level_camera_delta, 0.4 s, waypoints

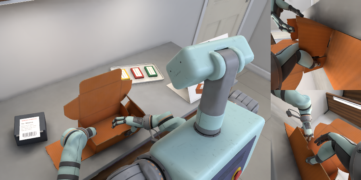R 18 793 685, -56 82 9, -81 -57 13, 56, tips 12 5 104, 18 73 105, 3 74 105. L -135 840 686, -41 75 53, -79 0 -61, 0, tips 6 -29 104, 17 -37 103, 3 -39 103. Base. Camera 1669, 7 63 77, 99 -10 0

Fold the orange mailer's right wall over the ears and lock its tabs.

R493498509500500500501t500500500i500500500m500501500 L499506501499500500501t511464480i498518489m501508496 B500500500
